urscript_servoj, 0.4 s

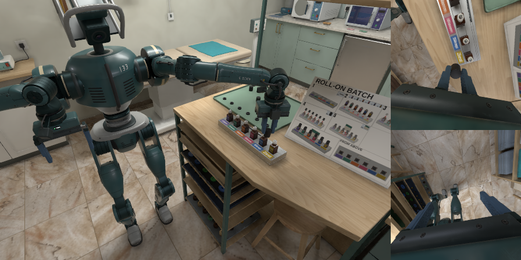R joints 112 53 -91 120 -70 98 -112, 367 -199 231, 0 0 -100, 0 -100 0, 110. L joints 106 -2 108 60 68 84 98, 542 466 163, 0 0 -100, 47 88 0, 24. Torso joints 442. Base. Camera 1018 -94 685, -71 37 -60, 48 87 -4
servoj([1.9619, 0.9332, -1.5961, 2.0921, -1.2219, 1.7038, -1.9621]) # right
rq_move(0) # right
servoj([1.8474, -0.0419, 1.8803, 1.0501, 1.1801, 1.4613, 1.7069]) # left
rq_move(200) # left
set_torso([0.442])
set_base([0.000, 0.000, 0.0000])

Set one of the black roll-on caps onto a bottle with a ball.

servoj([1.9641, 0.9384, -1.5943, 2.0994, -1.2211, 1.7034, -1.9595]) # right
servoj([1.8519, -0.0479, 1.8794, 1.0634, 1.1805, 1.4586, 1.7004]) # left
rq_move(255) # left
set_base([0.035, 0.000, 0.0304])
